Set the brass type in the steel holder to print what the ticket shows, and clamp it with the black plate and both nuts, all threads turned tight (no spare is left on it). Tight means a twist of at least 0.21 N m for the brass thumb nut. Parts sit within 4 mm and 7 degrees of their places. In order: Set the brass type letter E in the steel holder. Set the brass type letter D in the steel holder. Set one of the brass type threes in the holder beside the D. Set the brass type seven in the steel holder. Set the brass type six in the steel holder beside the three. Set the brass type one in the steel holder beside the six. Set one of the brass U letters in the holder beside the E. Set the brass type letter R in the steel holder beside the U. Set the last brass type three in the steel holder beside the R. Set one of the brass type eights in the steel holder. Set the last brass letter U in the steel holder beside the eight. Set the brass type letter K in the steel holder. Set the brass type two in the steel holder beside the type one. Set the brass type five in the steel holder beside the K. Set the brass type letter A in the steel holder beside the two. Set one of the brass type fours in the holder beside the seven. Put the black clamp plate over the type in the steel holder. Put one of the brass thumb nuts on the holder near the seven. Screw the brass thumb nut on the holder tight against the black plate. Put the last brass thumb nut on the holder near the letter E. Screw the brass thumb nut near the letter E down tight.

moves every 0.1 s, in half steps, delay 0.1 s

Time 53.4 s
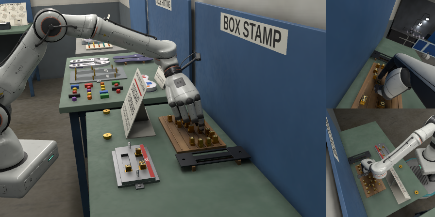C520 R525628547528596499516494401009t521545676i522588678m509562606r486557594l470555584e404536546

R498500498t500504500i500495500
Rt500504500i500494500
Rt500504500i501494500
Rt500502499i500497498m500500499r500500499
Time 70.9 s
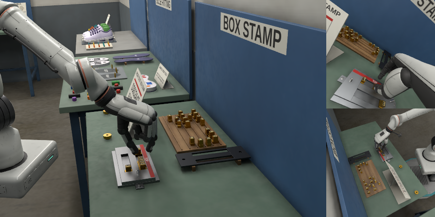C520 R478623499506600504599493515008t522546677i522588679m510563596r486558586l469557578e358516524

R549488582502496500500m499500503r500498505l500500504
R555490588i500499500m499500503r500500503
R555490592502498500500r500500503
R555490592m500500503r500500503l501499502
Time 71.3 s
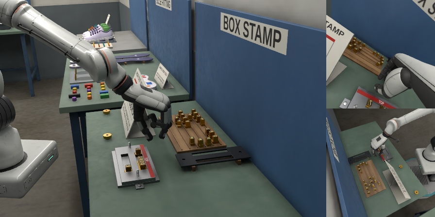C520 R490621518505600504598494517007t522547677i522586678m509563599r486556591l469557582e363517524

R555490590504498498500m500500503r500501502
R553492592504498498500m500500503
R547496594506498500500m500500503r500501501l501499501
R541498597
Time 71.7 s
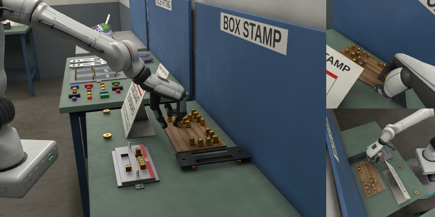C520 R501619538504600507598495519006t521547677i522586678m509563603r486557593l470556584e372518526

R529500599506498498500m500499502
R519500605506498498500
R511502604
R507504604504498498500
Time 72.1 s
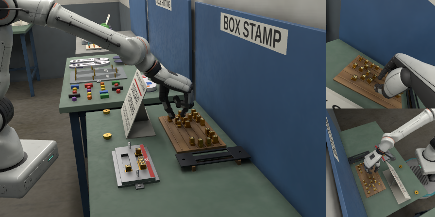C520 R506620560503600509598495519006t521547677i522586678m509562605r486557594l470555584e378520530

R505508600
R503510590504498500500
R502508570
R501504542
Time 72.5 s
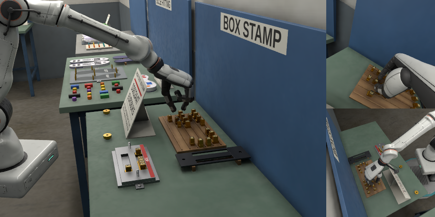C520 R508622580503599510598495521006t521547677i522586678m509562605r486557594l470555584e382522536

R499500518
hold
R498496498
hold
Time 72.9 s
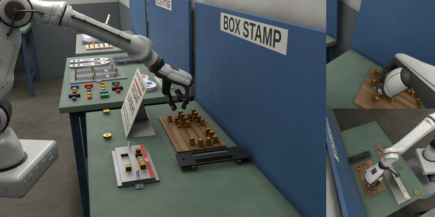C520 R508623582503599511598495521006t521547677i522586678m509562605r486557594l470555584e383522536

hold
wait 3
R498496496
hold
hold
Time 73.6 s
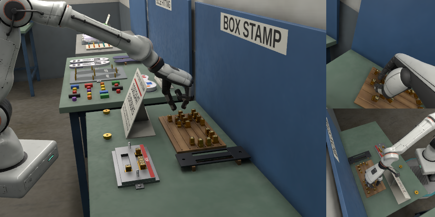C520 R508622582503599511598495521006t521547677i522586678m509562605r486557594l470555584e383522536

hold
R502504510t500498500i500502500
R505510520
R505518518
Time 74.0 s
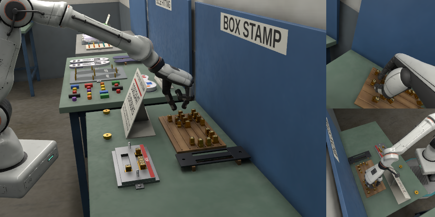C520 R509624584503599511598495521008t521545677i522587678m509562605r486557594l470555584e384523537

R504524512
R500522504
R498514500
R498506498
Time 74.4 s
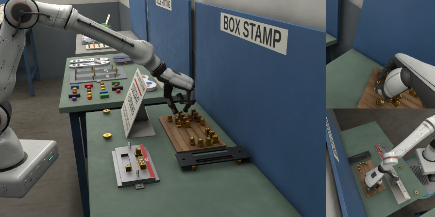C520 R509628586503599511598495521009t521545677i522587678m509562605r486557594l470555584e387524538

R498502498
hold
Rt500504500i500496500
Rt500506500i500494500
Rt500506500
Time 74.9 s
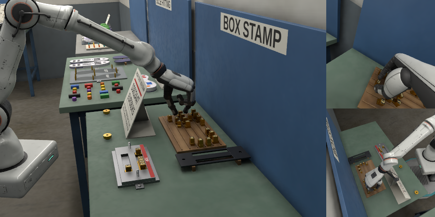C520 R509629586503599511598495521006t521547677i522586679m509562605r486557594l470555584e387524538

Rt500506500i501494500
Rt500504499i501496499r500500499
Rt500505498i501494498m500500496r500500496l500501497
R498498498l501500496
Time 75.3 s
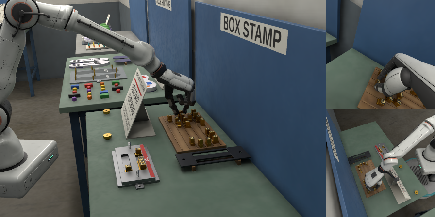C520 R509629586503599511598495521002t521549678i523583679m509562605r486557594l470555584e387524538

R498488498m500500495r500500496l501501496
R498474498t501506498m500500495r500500496l501501496
R498460490
R497452476500498502500m500500496r500501496l500501497
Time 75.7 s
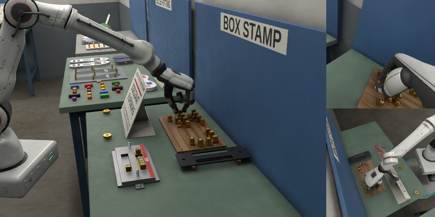C520 R509626586503599511598495521002t521549677i523582679m509562599r486557588l470557579e385523538

R498454446500498504500m500501496l500501498
R498466422500498506500
R495478404498500510500r499502498l500500499
R487484394498500512500
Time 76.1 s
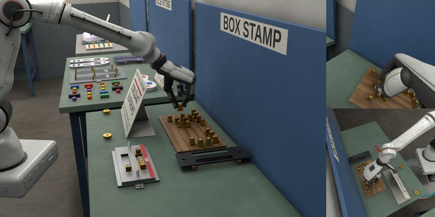C520 R509618573500599511598498522002t521549677i523582679m509563594r486558585l470558577e382522533

R477490391498500510500
R467494395498500510500
R459498397498500510500
R455500401498500510500
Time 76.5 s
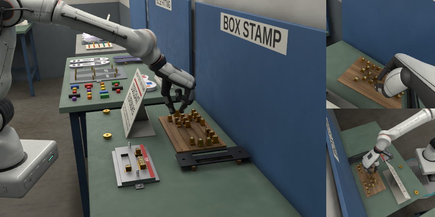C520 R504616550493599510598505522002t521549677i523582679m509563594r486559584l469558576e378520527

R449502400496502508500
R447504402496502506500
R445504404498500506500
R445504406498500508500
